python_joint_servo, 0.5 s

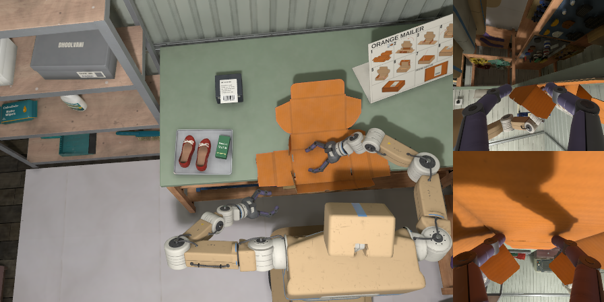R joints 77 15 -86 73 -46 15 -35, 444 50 796, -3 76 -65, -100 -4 0, 71, tips 0 -44 146, 0 43 146. L joints 38 89 -81 130 -7 14 -44, 277 225 795, 31 -81 -49, 93 36 0, 50, tips 0 34 146, 0 -33 147. Torso joints 388. Base. Camera -107 270 2620, 32 7 -94, -5 -99 -9
right.servo_j([1.352, 0.254, -1.494, 1.268, -0.802, 0.262, -0.619])
right.gripper.move(0.071)
right.move_thumb(0.000, -0.044, 0.146)
right.move_index(0.000, 0.043, 0.146)
left.servo_j([0.665, 1.546, -1.409, 2.262, -0.126, 0.242, -0.774])
left.gripper.move(0.050)
left.move_thumb(0.000, 0.034, 0.146)
left.move_index(0.000, -0.033, 0.147)
torso.move(0.388)
base.move(0.000, 0.000, 0.000)

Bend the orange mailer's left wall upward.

right.servo_j([1.339, 0.250, -1.504, 1.277, -0.803, 0.238, -0.618])
right.gripper.move(0.085)
right.move_thumb(0.000, -0.043, 0.146)
right.move_index(0.000, 0.059, 0.146)
left.servo_j([0.702, 1.314, -1.513, 1.958, -0.003, 0.397, -0.802])
torso.move(0.386)
